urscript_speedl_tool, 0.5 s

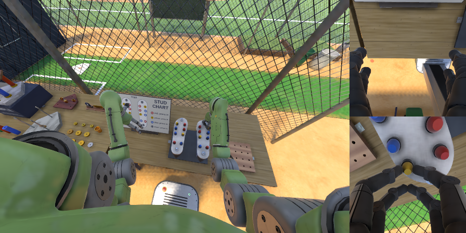R 248 719 420, 8 99 12, -83 0 56, 13, tips 18 -14 146, 18 15 146, -18 5 147, -18 -7 146. L -281 631 348, 0 100 0, 98 0 -18, 126, tips 18 74 147, 18 -74 147, -18 -74 147, -18 74 147. Base. Camera 917, 0 83 56, 100 0 0

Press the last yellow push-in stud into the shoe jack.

speedl(in_tool([0.005, 0.000, 0.027, 0.00, 0.00, 0.00]), a=5) # right
rq_move(255) # right
set_thumb([0.000, 0.083, -0.068]) # right
set_index([0.000, -0.100, -0.105]) # right
set_middle([0.000, -0.094, -0.119]) # right
set_ring([0.000, 0.095, -0.114]) # right
speedl(in_tool([-0.001, 0.000, 0.000, 0.00, 0.00, 0.00]), a=5) # left
rq_move(0) # left
set_thumb([0.000, 0.000, 0.000]) # left
set_index([0.000, 0.000, 0.000]) # left
set_middle([0.000, 0.000, 0.000]) # left
set_ring([0.000, 0.000, 0.000]) # left
set_base([0.000, 0.000, 0.000])
